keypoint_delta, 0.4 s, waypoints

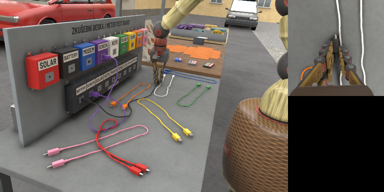R 115 407 1194, 8 97 21, 96 -1 -29, 12. Base. Camera 435, 3 39 92, 100 -8 0

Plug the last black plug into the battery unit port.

R467401392491499496485500509 B500500500
